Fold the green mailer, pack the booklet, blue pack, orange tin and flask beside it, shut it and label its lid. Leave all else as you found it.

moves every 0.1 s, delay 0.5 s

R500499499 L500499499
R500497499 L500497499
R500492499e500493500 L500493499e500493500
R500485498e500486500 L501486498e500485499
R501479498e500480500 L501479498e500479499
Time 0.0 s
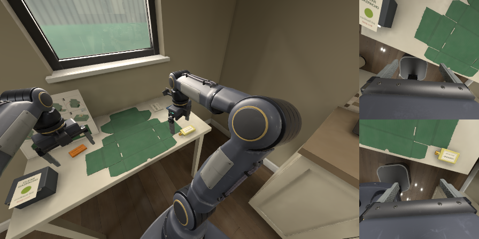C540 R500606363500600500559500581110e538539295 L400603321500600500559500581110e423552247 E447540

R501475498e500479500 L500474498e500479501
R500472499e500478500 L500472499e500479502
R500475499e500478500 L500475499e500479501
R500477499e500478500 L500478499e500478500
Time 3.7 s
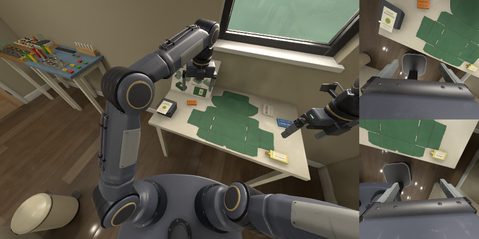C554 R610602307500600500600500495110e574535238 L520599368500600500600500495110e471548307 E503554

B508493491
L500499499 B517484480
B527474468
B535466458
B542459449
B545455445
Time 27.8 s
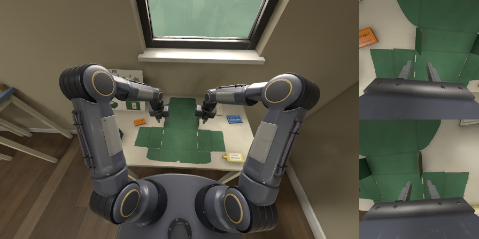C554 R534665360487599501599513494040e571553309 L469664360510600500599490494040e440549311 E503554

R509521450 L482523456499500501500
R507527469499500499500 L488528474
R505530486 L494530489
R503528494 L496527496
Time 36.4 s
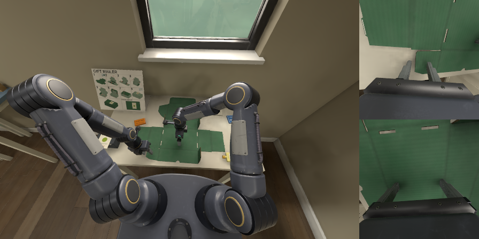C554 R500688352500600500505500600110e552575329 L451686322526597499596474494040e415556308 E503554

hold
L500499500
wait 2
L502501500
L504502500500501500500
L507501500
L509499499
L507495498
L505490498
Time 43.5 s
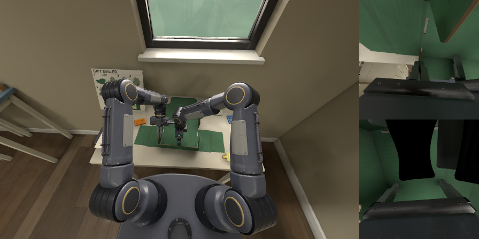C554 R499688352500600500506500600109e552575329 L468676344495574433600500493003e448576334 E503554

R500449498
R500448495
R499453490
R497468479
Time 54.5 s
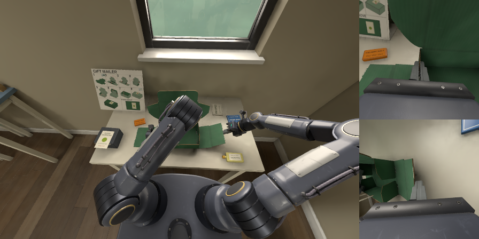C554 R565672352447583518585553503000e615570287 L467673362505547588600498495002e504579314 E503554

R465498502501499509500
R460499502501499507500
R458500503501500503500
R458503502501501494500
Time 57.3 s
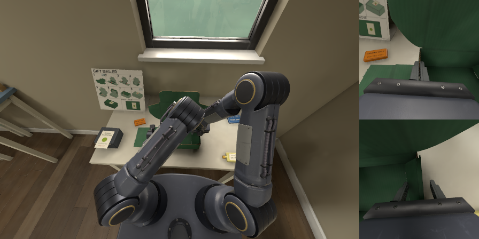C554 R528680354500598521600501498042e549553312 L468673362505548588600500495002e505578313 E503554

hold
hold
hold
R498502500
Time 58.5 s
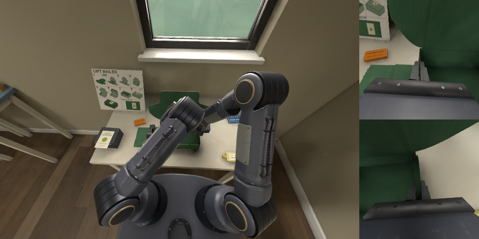C554 R529682355500598521600500499009e548555314 L467673363505547588600500495002e505579314 E503554

hold
R498509499
R498511499500501500500
hold
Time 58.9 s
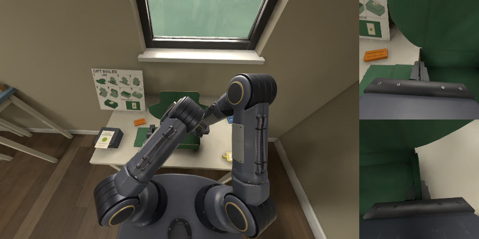C554 R529686355501598521600499499009e545557316 L467673362505547588600500495002e505579314 E503554

hold
hold
R498511500
R498513500
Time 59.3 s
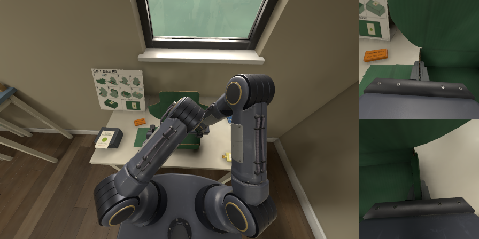C554 R529687355501598521600500499010e545557316 L467673362505547588600500495002e505579314 E503554

hold
hold
R498505499 L500502498
R499498499 L500499498
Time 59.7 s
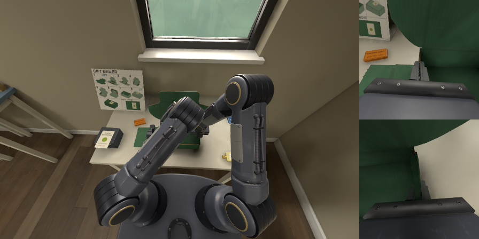C554 R529687355501598521600500499010e545558317 L467673362505547588600500495002e505579314 E503554

R505497499 L506498498
R511497499 L512498499
R511499498 L511499499
hold
L500500499
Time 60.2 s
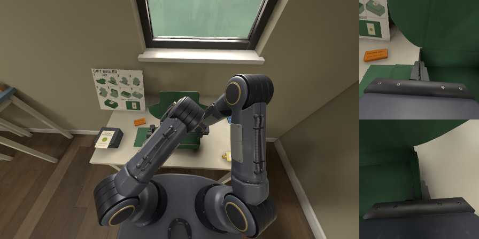C554 R529687354501598521600500499009e545557316 L467673362505547588600500495002e505578313 E503554

hold
hold
hold
hold
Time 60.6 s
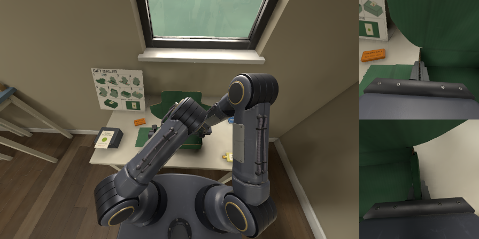C554 R532686354500598521600500498009e547556315 L471672362505547588600500495002e506577310 E503554

R500500499 L500501498
hold
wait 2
R499499499500500500500 L498500497
R499498499 L498500496501499500532
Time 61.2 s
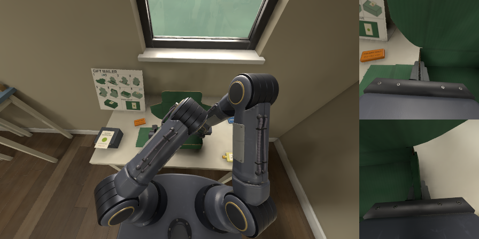C554 R532686354500598521600500499009e547557315 L471672361505547588600500495002e507577310 E503554

L498500496
L499500498500499501500
hold
R500499499500501501500
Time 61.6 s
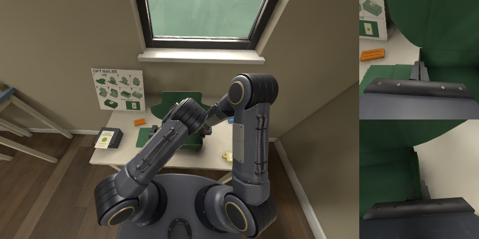C554 R532686354501598521600500499009e546557315 L471673361505547588600500495002e507577311 E503554

hold
R499499499 L500497499499500500500
L500483495492499500500e488462482
L498469490483498500466e469428463
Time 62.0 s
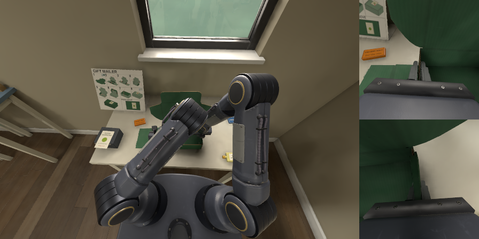C554 R532686354501598521600499499009e547556315 L470673360504547588600500496022e507577310 E503554

L491465485477498500500e447416455
L482471484475498501500e428425459
L476474484474499501500
L470481487476499501500
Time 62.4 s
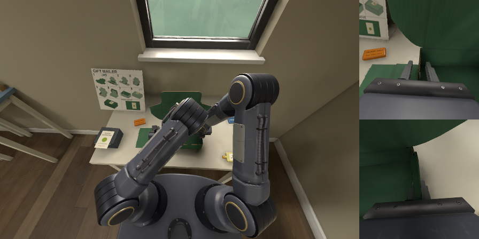C554 R532686353501598521600500499009e547556315 L470669359503554584600500497034e505572307 E503554

L462490490478500500500
L457497492479500499500
L455501496482500499500e420501501
L456505499486500498500e443508505
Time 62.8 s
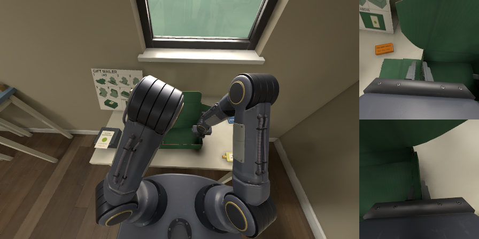C554 R532686354500598521600500499009e547556315 L465658354501577564600499499002e478541290 E503554

L460510500488501497500e462511511
R501499499500500502500 L455516501488501496500e469514519
R501499499500500504500 L451525503487501495500
R501500499500500507500 L459535503490501494500
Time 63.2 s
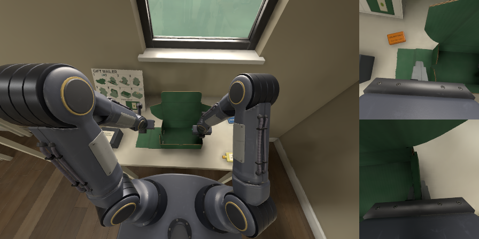C554 R533686354501598521600500499009e548556315 L449656351502592540600498499000e442535287 E503554

R500500499500500508500 L475544501494501493500
R501499499500500508500 L491543499497501493500
R501498499501500507500 L499540498499500494500
R501499499501500505500 L502526499500500496500
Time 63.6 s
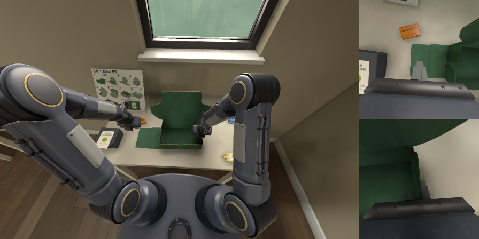C554 R533686354497598521600503499009e549557316 L428664353509597521600491498000e428541294 E503554

R500499499
hold
hold
hold
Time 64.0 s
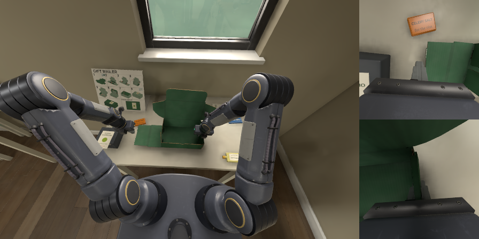C554 R533686354489597521599512499009e559558316 L424680353518597517598482498000e415554305 E503554

hold
hold
hold
hold
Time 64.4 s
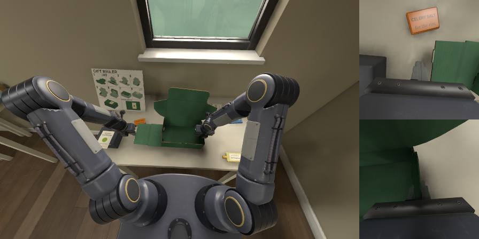C554 R533686354487597521599514499009e561558316 L424683353520597517598481498000e413556307 E503554

L508499499500501490500
R500500499500500500500 L514497499500502480500
R500500498500500498500 L512492499500502479500
R499500498500500495500 L509486500501501484500
R500499498500500493500 L510482499500501488500
R499499500500500492500 L513479499500501489540
R499499500500500493500 L518476499500501490540
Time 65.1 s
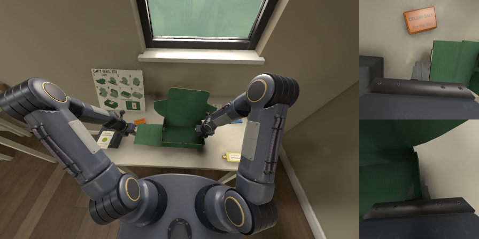C554 R533686354487597521599513499009e560558316 L427682352532593517595468497000e406559304 E503554

R499499500500500496500 L521474500501501491540
L523476500501501492540
R500498500501500500500 L524480501501500491536
L526486501501501490500
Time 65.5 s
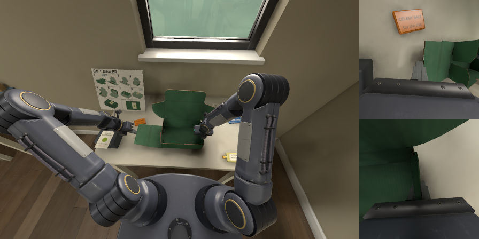C554 R533686353498598521600503499009e551557316 L432675353551584516586449495000e400561299 E503554

R499499499 L527490501501501490500
R499499499500499501500 L532494501501501490500
L535497501501500491500
L539499500501500493500
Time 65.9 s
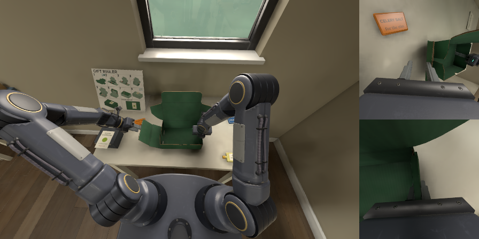C554 R533686354501598521600499499009e547557315 L439667353560578517580440494050e400558296 E503554

L541500500
L542503500501499506500
L539505499500498515500
L528506498500498521500
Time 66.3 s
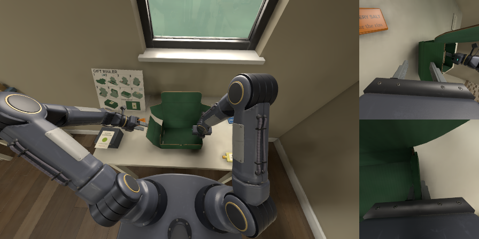C554 R533686354501598521600499499009e547557315 L452664354570569517571430492058e398561297 E503554

L517505498500498522500e548475510
L512505498501498522500e554475508
L510505498501498522500e562477507
L509507498500498522500e570480506
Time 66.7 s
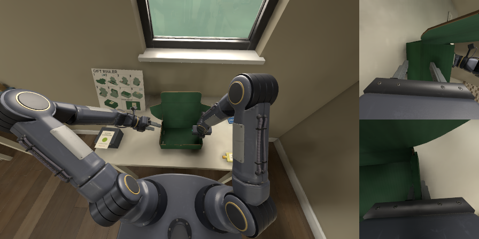C554 R533686353501598521600499500009e547557315 L468665355565573518575435493057e405560303 E503554

L508509499500498523500e577485504
L506512499500497523500e581492502
L502516499500497523500
L497522499501498520500
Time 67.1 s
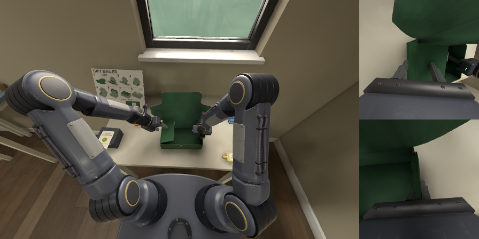C554 R533686353501598520600499500009e547557315 L473667354541589520591459495057e425550306 E503554

L487526500501499513500
L481525500
L484514500
R500499499
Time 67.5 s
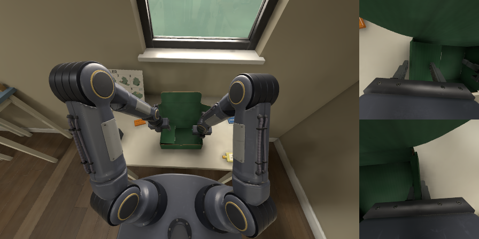C554 R532686354501598520600499500009e547557316 L476672354508598521600492498057e456545307 E503554

L499500499
hold
L499500499500500500460
L499499499500500500460
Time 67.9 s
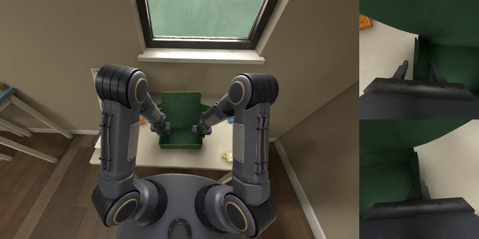C554 R532686353501598521600499500009e547556315 L471680354501598521600499499058e466550312 E503554

L499499499500500501460
hold
hold
L500499499500500500463
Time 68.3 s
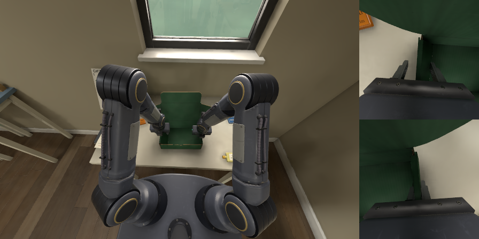C554 R532686354501598521600499500009e547556315 L471680354501598521600499499058e466550312 E503554

hold
L497500499
hold
hold
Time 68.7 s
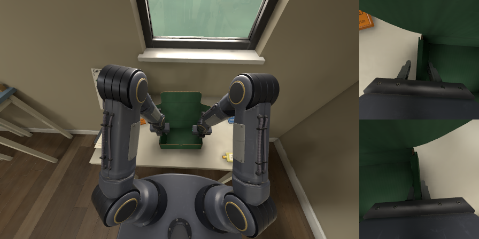C554 R532686354500598521600500500009e547556315 L471680354500598521600500499031e466550312 E503554

L498501499500500501500
L499506499
L499512499
L499516499500500501497
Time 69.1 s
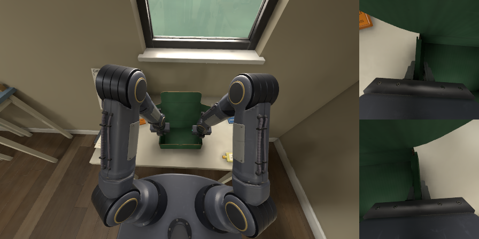C554 R532686354500598521600500500009e547556315 L471680354501598521600499499012e465550312 E503554

L499520499500500501504
L499521499
L499519499
hold
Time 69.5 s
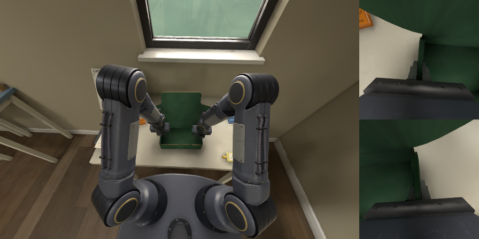C554 R532686354501598520600499499009e547557316 L471681354501598521600499500010e465551313 E503554

hold
hold
hold
hold
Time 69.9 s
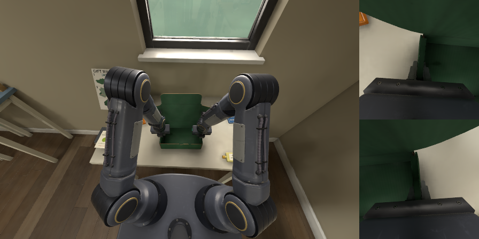C554 R532686354501598520600499499009e548557316 L471686355501598521600500500010e467555317 E503554

hold
L500500499500500500500
hold
hold
hold
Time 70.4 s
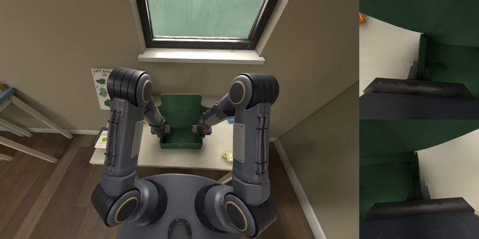C554 R532686354501598520600499500009e547557316 L471687355501598521600499500009e467555317 E503554

hold
L500499499
hold
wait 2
R500499499501500500521 L500500499500500500521
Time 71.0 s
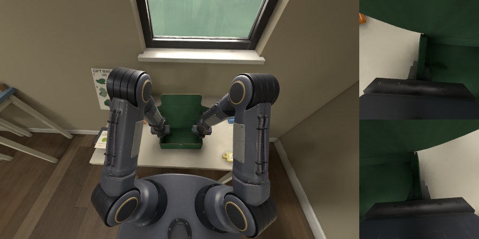C554 R532686353501598520600499500009e547556315 L471687354501598521600499500009e467555317 E503554

hold
hold
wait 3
R500496499 L500496499
R500482498 L499484498
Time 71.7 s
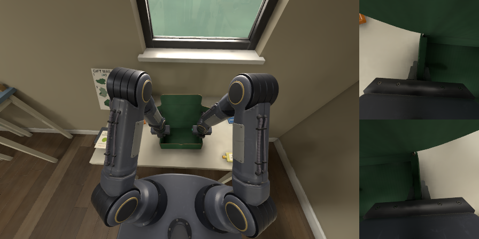C554 R532686353501598521600499500017e547556315 L471687354501598522600499500019e467555317 E503554

R500465497 L499468497500501501500
R500448495 L499448495
R504440493499501500500 L496436494500500500470
R519444491 L481437496500497500500
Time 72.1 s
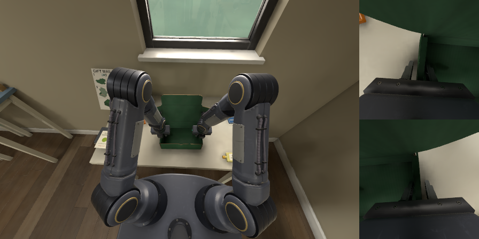C554 R532686353501598521600499500030e547556314 L471686354501598521600499500030e467555316 E503554

R538457491499501500500 L462447498501495500500
R555477496498501500500 L443464502501494500500
R564492506498502500500 L431477504502493500500
R563499522498502500500 L425484507502492501500
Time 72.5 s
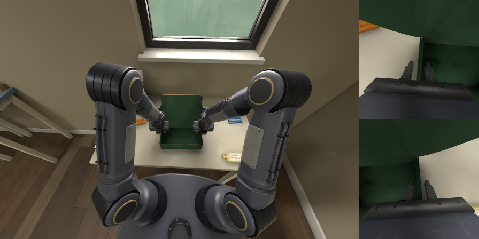C554 R533667352501598521600500499030e558546302 L470668353500598521600500499030e462542302 E503554

R556501537498502500500 L425485509503492501500
R540503552 L427488514504492502500
R524507561499502500540 L429492520505492502500
R512511567499502500540 L431497529507492502500
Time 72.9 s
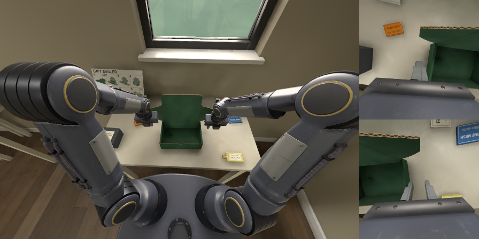C554 R553655352501598519600500498030e574541291 L450651353499597523600499507000e445535288 E503554

R506514568499502500540 L435502535509493503500
R504515567499501499540 L438506540510494504500
R503514563499501499540 L440507543510494504500
R502512552500501500540 L442508544511494504500
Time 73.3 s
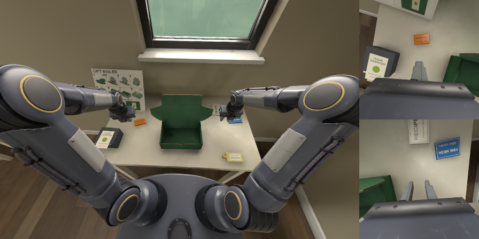C554 R570657371501599517600500495030e580550301 L420646359495596528598500518000e434536286 E503554

R501509538500501500540 L441509546511494504500
R501504519501501500538 L443509545511494503500
L443508545511494503500
L443508545511494504500
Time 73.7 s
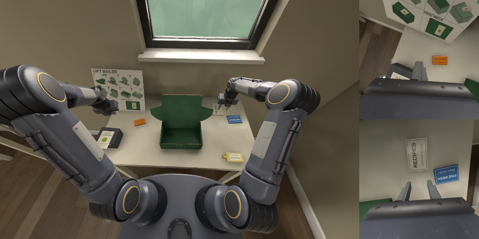C554 R573663398501599514600500493057e577569320 L394648374488592538596502527000e426543297 E503554

L444509546511494504500
L445509545511494504500
L448508542511494504500
L457506536509495503500
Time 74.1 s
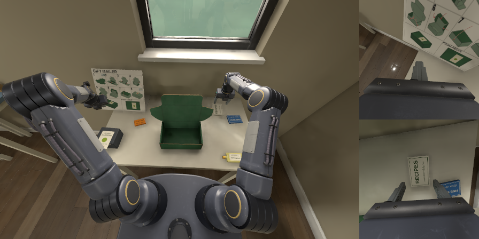C554 R573665408501599514600500492095e575579327 L366653395478583551593502537000e415557308 E503554

L470504527507497502500
L486501515
hold
hold
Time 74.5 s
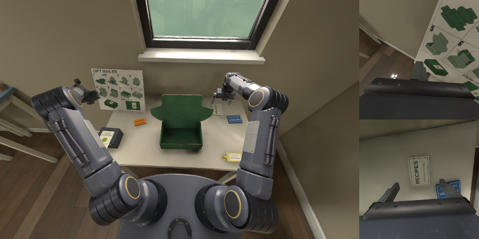C554 R573665408501599514600500492108e575579327 L345656410470575559590501544000e404578318 E503554

hold
L502499500501500500500
hold
R501499499
